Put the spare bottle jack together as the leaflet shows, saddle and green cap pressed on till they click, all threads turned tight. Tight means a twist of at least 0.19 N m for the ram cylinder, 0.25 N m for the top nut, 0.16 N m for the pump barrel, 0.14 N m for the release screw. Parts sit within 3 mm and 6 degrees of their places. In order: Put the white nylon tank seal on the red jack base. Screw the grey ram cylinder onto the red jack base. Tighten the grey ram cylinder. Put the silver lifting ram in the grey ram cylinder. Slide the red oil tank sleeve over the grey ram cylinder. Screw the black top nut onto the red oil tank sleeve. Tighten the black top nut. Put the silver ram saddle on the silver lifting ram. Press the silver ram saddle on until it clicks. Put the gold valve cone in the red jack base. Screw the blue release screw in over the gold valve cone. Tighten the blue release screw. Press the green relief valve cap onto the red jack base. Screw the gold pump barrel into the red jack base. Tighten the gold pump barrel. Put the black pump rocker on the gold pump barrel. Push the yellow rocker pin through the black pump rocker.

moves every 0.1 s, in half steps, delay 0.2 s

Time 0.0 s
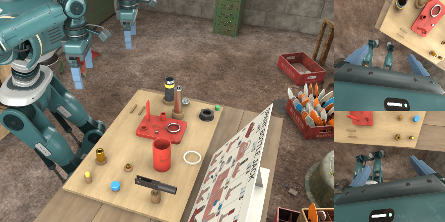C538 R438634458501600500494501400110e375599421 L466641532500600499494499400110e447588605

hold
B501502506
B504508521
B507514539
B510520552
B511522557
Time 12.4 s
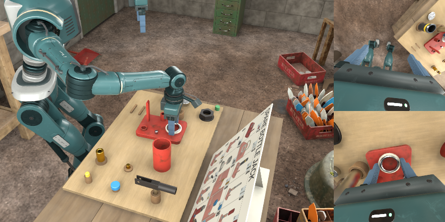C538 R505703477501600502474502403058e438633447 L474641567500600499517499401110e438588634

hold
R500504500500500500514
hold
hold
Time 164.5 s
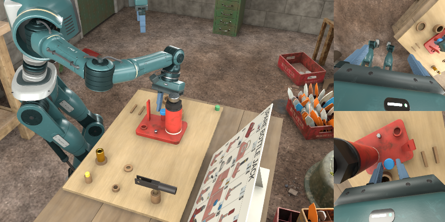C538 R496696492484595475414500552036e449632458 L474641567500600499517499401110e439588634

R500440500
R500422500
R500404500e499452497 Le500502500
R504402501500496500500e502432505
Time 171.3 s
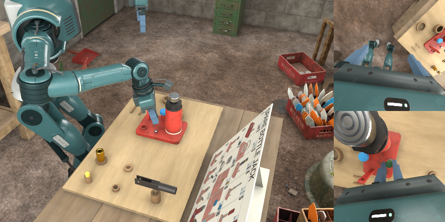C538 R489689473527596503506501400018e411627434 L474641567500600499517499401110e439588634

hold
R500500500
hold
hold
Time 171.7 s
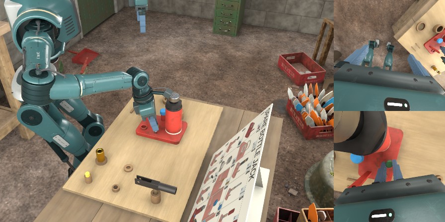C538 R489697473527596503508501400018e412628434 L474641567500600499517499401110e439588634

R500504500
R500508500502500501500
R500512500
R500516500
R500518500
R501518498
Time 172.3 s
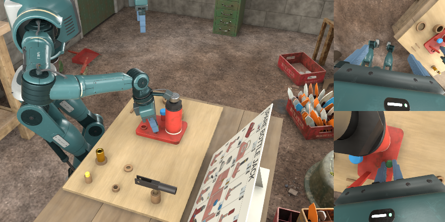C538 R489698473526596504508502400018e412628434 L474641567500600499517499401110e439588634

R501516498
R500518500
R500522500
R502522501
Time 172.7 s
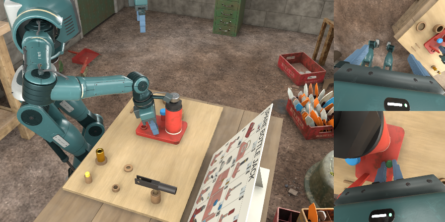C538 R489701473527596504508502400018e413628434 L473641567501600499517499401110e439588634

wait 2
R501516498
R500508500
R500502500
R500496500
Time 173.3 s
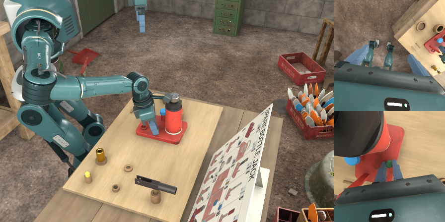C538 R489701473527596504507502400018e413628434 L473641567501600499517499401110e439588634

R500494500500500500500
hold
hold
R500496500
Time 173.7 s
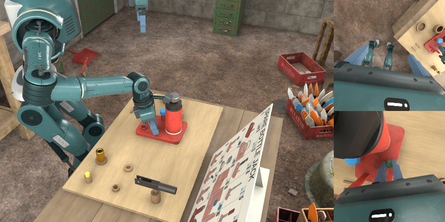C538 R489701473526596504507502400018e413628434 L474641567500600499517499401110e439588634

R500500500500500500514
hold
hold
hold
hold
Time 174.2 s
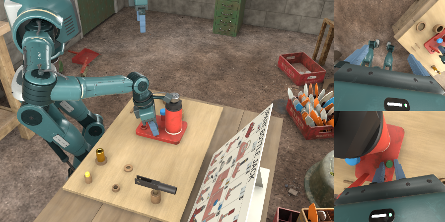C538 R489701473527596504507502400026e412628434 L474641567501600499517499401110e439588634

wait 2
R500494500
R500484500
R498474499
R495466496500502500514
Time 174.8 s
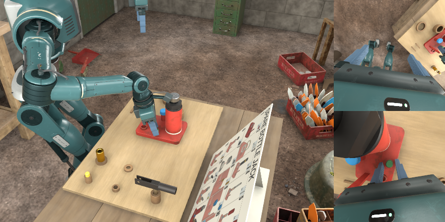C538 R489700473526596504508502400032e412628434 L474641567500600499517499401110e439588634

R480462486499506504500
R459460472499512508500
R436468454499518513500
R419478443501522515500e423504490 Le499500502
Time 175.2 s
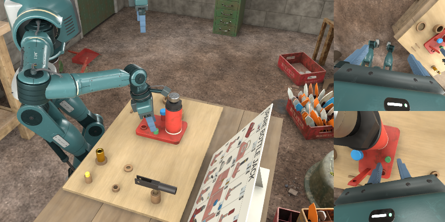C538 R486692470525597503504502400045e409627434 L474641567500600499517499401110e439588634

R412486439501522515500
R412492439501522513500
R411496436502524516500
R412498439502522516500e420508508
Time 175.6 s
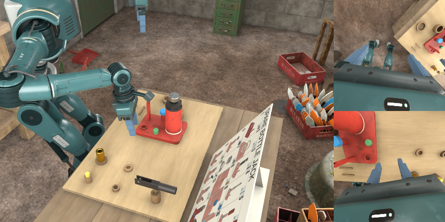C538 R469688458515599500489502401046e394627431 L474641567500600499517499401110e439588634

R415500442501520513500
R424504447502520511500
R444510462503514510500
R468512477502508507500
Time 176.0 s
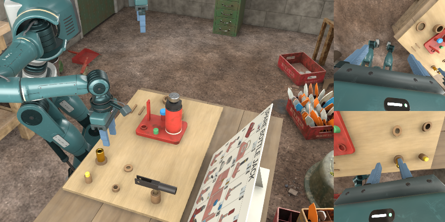C538 R450687445506600500472501404046e376628433 L474641567500600499517499401110e439588634

R486508491500504504500
hold
hold
hold
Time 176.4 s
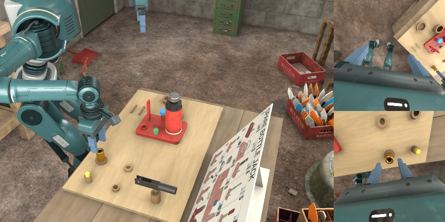C538 R444689441501600501467501406046e369627435 L474641567500600499517499401110e439588634

hold
R500510500
R500522500
R500532500
R501538498e504506500
R500532500
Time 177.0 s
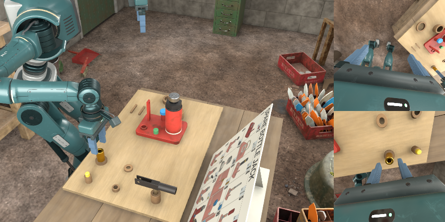C538 R444691441501600501467501406046e370627434 L474641567500600499517499401110e439588634

R500520500
R500510500
hold
hold
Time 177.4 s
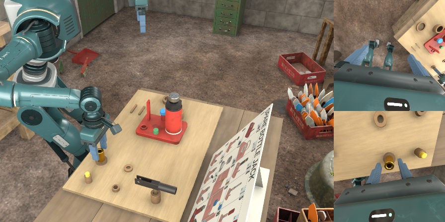C538 R444698441501600501466501406046e371628434 L474641567501600499517499401110e439588634

R500500500500500500460
R500500500500500500460
R500500500500500500460
R500500500500500500464
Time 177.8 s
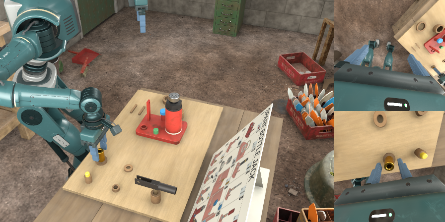C538 R444698441501600501467501406040e371628434 L474641567500600499517499401110e439588634

hold
hold
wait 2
R500494500
R500486500
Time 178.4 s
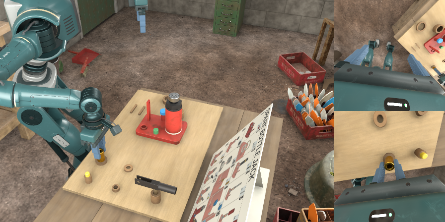C538 R444698441501600501467501406025e371628434 L474641567500600499517499401110e439588634

R500478500
R503470503
R516462519500496500500
R534456539500490500500
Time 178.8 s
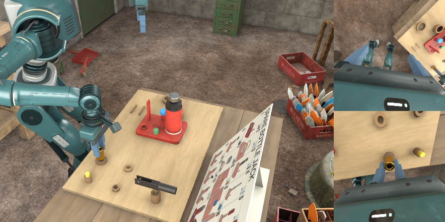C538 R444696441501600501466501406025e370628434 L474641567500600499517499401110e439588634

R554462559500486500500
R568472575500484500500e584504487
R572482581500484500500e596502490
R571486583500484500500e601498498
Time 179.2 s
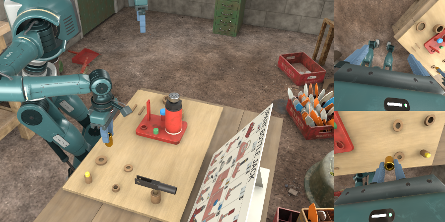C538 R453687451501600501474501403025e378627433 L474641567501600499517499401110e439588634

R571490583500484500500
R572494581501484498500
R568506575501484498500
R555518564500486500500
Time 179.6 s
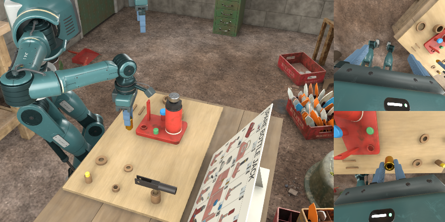C538 R468685469501600501486501401025e400627432 L474641567501600499517499401110e439588634

R533528538500492500500
R510530512
R501518498
R499506497
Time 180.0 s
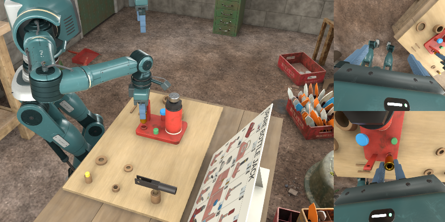C538 R478689480500600501494501400025e417626436 L474641567500600499517499401110e439588634

hold
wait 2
R500502500
R499508502
R497514501
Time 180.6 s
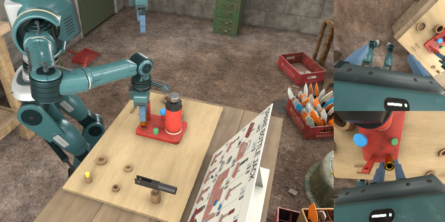C538 R478691480501600502494502400025e417627436 L474641567500600499517499401110e439588634

R498514499
R500510500
R500506500
R500506500
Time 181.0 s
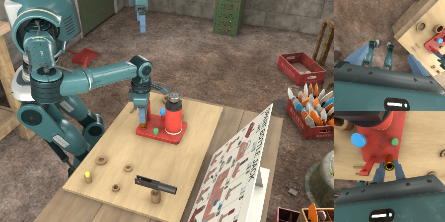C538 R478693480501600502494502400025e417627436 L474641567500600499517499401110e439588634

hold
hold
R500504500500534500500
R500504500500572500500
R500504500500598500500
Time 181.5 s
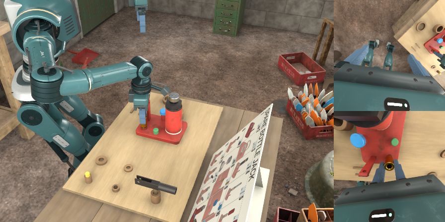C538 R478694480501600501494501400025e418627436 L474641567501600499517499401110e439588634

R500504500500610500500
R500504500500616500500
R500504500500616500500
R500504500500618500500
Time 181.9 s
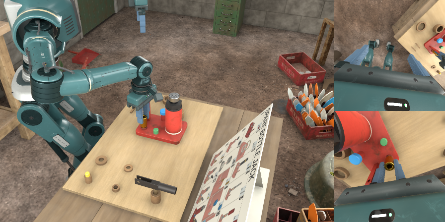C538 R478694480501600502434501425025e418627436 L474641567500600499517499401110e439588634

R500504500500618500500
R500504500500616500500e500494500 Le500500500
R500502500500618500500
R500502500500616500500
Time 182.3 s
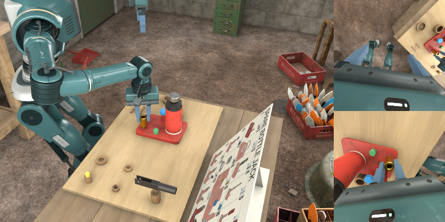C538 R478694480501600502400501501025e417628436 L474641567501600499517499401110e439588634

R500502500500616500500
R500502500500616500500
R500502500500614500500
R500502500500614500500
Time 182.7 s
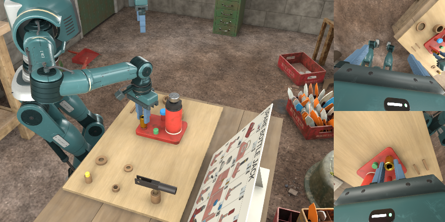C538 R478694480501600502436499577025e417627436 L474641567500600499517499401110e439588634

R500502500500616500500
R500502500500616500500
R500502500500614500500
R500502500500616500500
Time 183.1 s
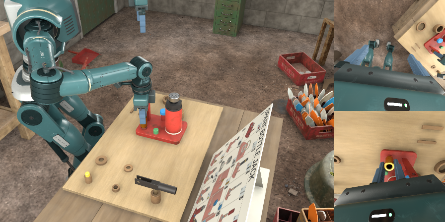C538 R478694480501600502517498598025e417628436 L474641567500600499517499401110e439588634

R500502500500618500500e502494501 Le500500500
R500502500500618500500
R500500500500614500500
R500500500502614501500
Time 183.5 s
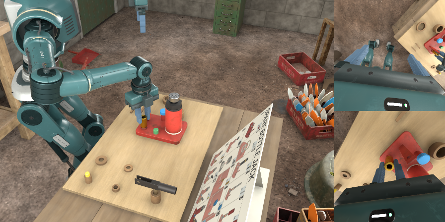C538 R478694480501600502580498560025e417627436 L474641567500600499517499401110e439588634

R500500500502612501500
R500500500500592500500
R500500500500566500500
R500500500500534500500
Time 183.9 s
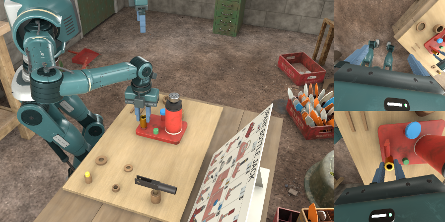C538 R478694480501600502595500469025e417627436 L474641567500600499517499401110e439588634

R500500500500512500500
hold
hold
R500502500500500500510
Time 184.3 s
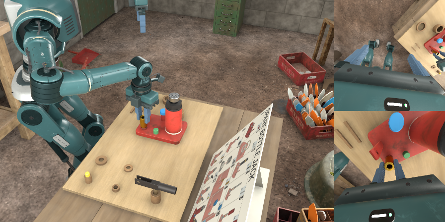C538 R478694480501600502581500441025e417628436 L474641567500600499517499401110e439588634

R500502500500500500509
hold
hold
R500500500500494500500
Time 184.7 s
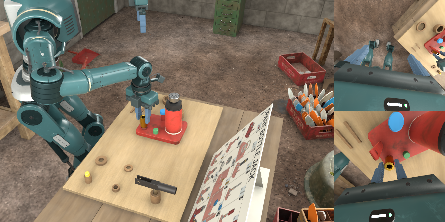C538 R478694480501600502581500441034e417628436 L474641567500600499517499401110e439588634

R500500500500464500500
R500500500500432500500
R500500500500408500500
R501500498500394500500
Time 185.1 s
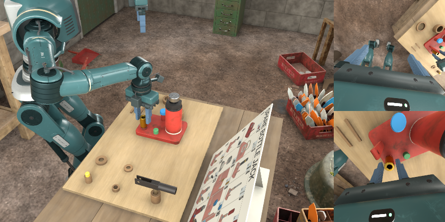C538 R478694480501600502584500445034e417628436 L474641567500600499517499401110e439588634

R501500498500390500500
R500498500500388500500
R500500500500386500500e503494499
R500500500500388500500
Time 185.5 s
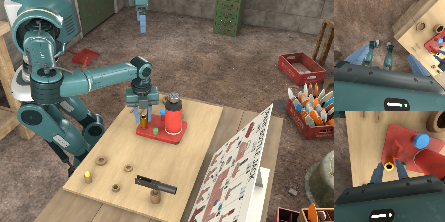C538 R478694479501600502597499523034e417628436 L474641567500600499517499401110e439588634

R500500500500388500500
R500500500500386500500
R500500500501386498500
R500500500500388500500
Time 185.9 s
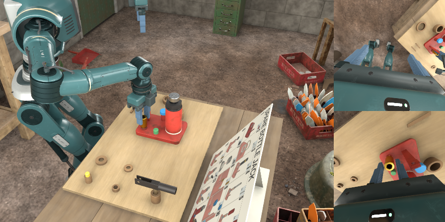C538 R478694479501600502548498588034e417627436 L474641567500600499517499401110e439588634

R500500500500390500500
R499500502500388500500
R500500500500386500500
R500500500500388500500
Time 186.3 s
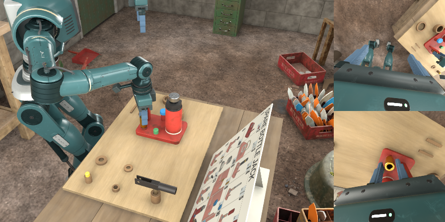C538 R478694479501600502467499594034e417628436 L474641567500600499517499401110e439588634

R500500500500388500500
R500500500500388500500
R500500500500388500500e500492500 Le498500499
R500500500500386500500
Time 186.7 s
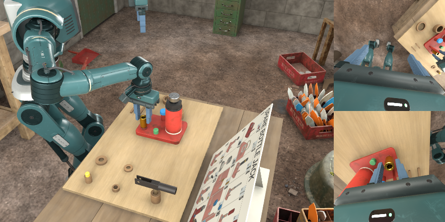C538 R478694479501600502407500537034e417628436 L474641567500600499517499401110e439588634

R500498500500388500500
R498502499500394500500
R500500500500412500500
R500500500500438500466
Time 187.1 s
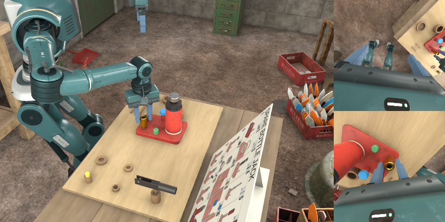C538 R478694480501600502411501455034e418627436 L474641567500600499517499401110e439588634

R500500500500466500500
hold
hold
R500500500500506500500
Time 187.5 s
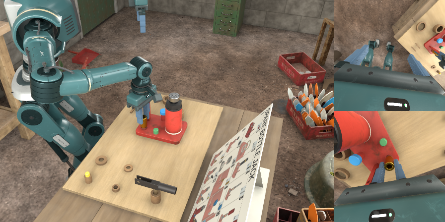C538 R478694480501600502442502419026e417627436 L474641567500600499517499401110e439588634

R500500500500536500500
R500500500500568500500
R500500500500592500500
R500500500500606500500
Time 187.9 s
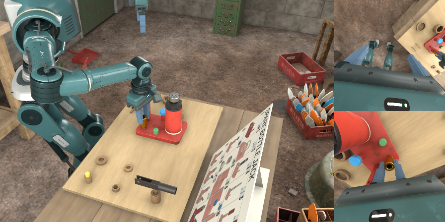C538 R478694480501600502434502425025e417627436 L474641567500600499517499401110e439588634

R500500500500612500500
R500500500500612500500
R500500500500612500500
R500500500500614500500
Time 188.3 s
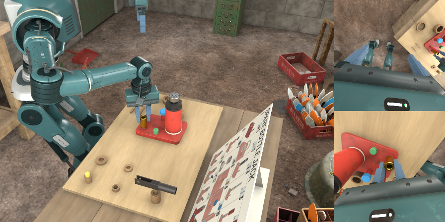C538 R478694480501600501400501490025e417628436 L474641567500600499517499401110e439588634

R500500500500612500500e500494500 Le500502500
R500500500500612500500
R500500500500612500500
R500500500500614500500
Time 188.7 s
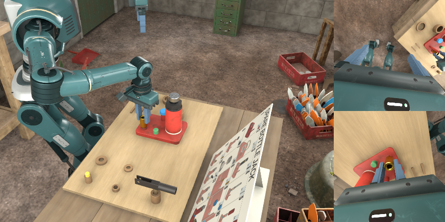C538 R478694480501600501427500568025e418627436 L474641567500600499517499401110e439588634

R500500500500614500500
R500500500500614500500
R500500500500612500500
R500500500500612500500
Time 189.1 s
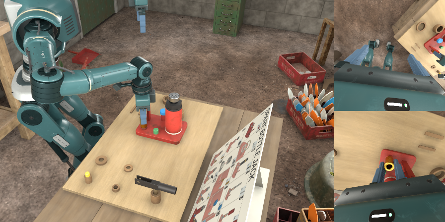C538 R478694480501600502502498600025e418627436 L474641567500600499517499401110e439588634

R500500500500614500500
R500500500500612500500
R500500500500612500500
R500500500500612500500e501494498
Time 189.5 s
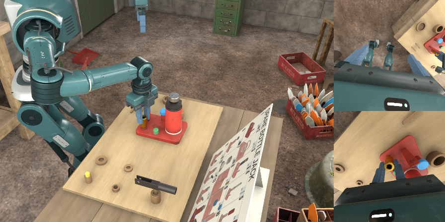C538 R478694480501600502568498573025e418628436 L474641567500600499517499401110e439588634

R500500500500612500500
R500500500500608500500
R500500500500588500500
R500500500500564500500
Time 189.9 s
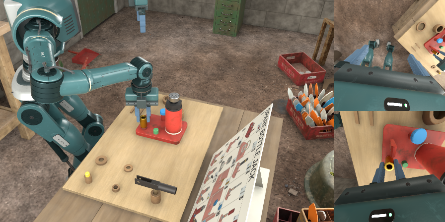C538 R478694480501600502599500487025e417627436 L474641567500600499517499401110e439587634

R500500500500534500500
hold
hold
R500500500500500500510
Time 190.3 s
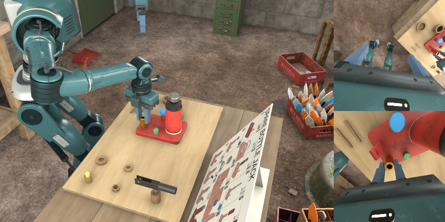C538 R478694480501600502581500442025e417627436 L474641567500600499517499401110e439587634

R500500500500500500509
hold
hold
hold
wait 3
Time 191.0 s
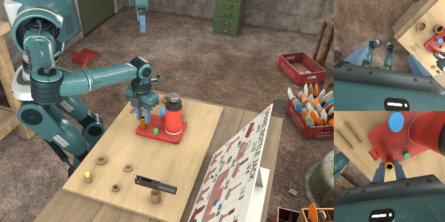C538 R478694480501600502581500441030e417627436 L474641567500600499517499401110e439587634

R500500500500494500500
R500500500500464500500
R500500500500432500500
R500500500500408500500
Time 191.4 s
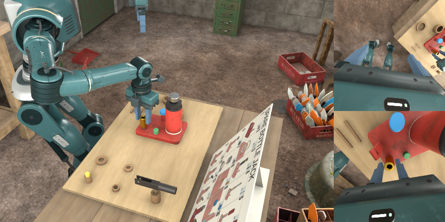C538 R478694480501600502584500445034e417627436 L474641567500600499517499401110e439587634

R500500500500396500500
R500500500500388500500
R501500498501388498500
R501500498501388498500
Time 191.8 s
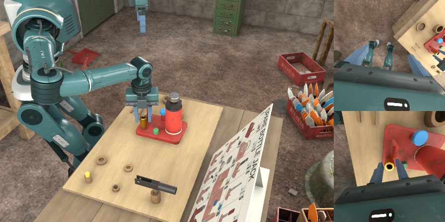C538 R478694479501600502600499503034e417628436 L474641567500600499517499401110e439587634

R500500500500388500500
R499500502498390499500
R500500500500388500500
R500500500500386500500
